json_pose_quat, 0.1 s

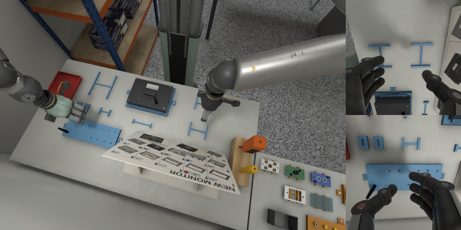R 500 -286 138, -2 7 -100, -10 99 7, 22, tips 0 -20 145, 23 19 147, 0 19 147, -23 19 146. L 330 225 130, -1 0 -100, 99 -11 -1, 69, tips 0 44 145, 23 -43 147, 0 -43 147, -23 -43 147. Base. Camera 621 170 789, -33 -11 -94, -26 96 -2
{"right": {"position": [0.500, -0.286, 0.138], "rotation": [0.010, 0.048, -0.998, -0.037], "gripper": 0.022, "thumb": [0.000, -0.020, 0.145], "index": [0.023, 0.019, 0.147], "middle": [0.000, 0.019, 0.147], "ring": [-0.023, 0.019, 0.146]}, "left": {"position": [0.330, 0.225, 0.130], "rotation": [0.004, -0.744, -0.668, 0.001], "gripper": 0.069, "thumb": [0.000, 0.044, 0.145], "index": [0.023, -0.043, 0.147], "middle": [0.000, -0.043, 0.147], "ring": [-0.023, -0.043, 0.147]}, "base": [0.000, 0.000, 0.000]}

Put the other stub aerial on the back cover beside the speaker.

{"right": {"position": [0.528, -0.331, 0.138], "rotation": [0.010, 0.151, -0.988, -0.040], "middle": [0.000, 0.019, 0.146]}}
